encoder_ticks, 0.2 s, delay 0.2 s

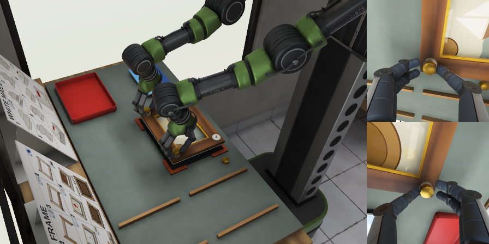R joints -5 33 48 -8 -111 -16, 617 -180 960, 14 6 -99, 92 35 15, 30, tips 0 -24 145, 12 23 146, -12 23 146. L joints -18 43 30 8 -103 16, 619 37 959, 15 0 -99, -99 3 -15, 30, tips 0 24 146, 12 -23 146, -12 -22 146. Torso joints 836. Base. Camera 1028 716 1886, -38 -60 -71, -87 49 5
1987,2423,2596,1952,786,1862,30,0,-24,145,12,23,146,-12,23,146,1844,2537,2389,2145,877,2228,30,0,24,146,12,-23,146,-12,-22,146,836,0,0,2048

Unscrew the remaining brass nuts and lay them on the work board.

2032,2397,2641,2313,861,2593,31,0,-25,145,12,23,146,-12,23,146,1800,2488,2483,1788,922,1531,30,0,24,145,12,-23,146,-12,-24,147,835,0,0,2048
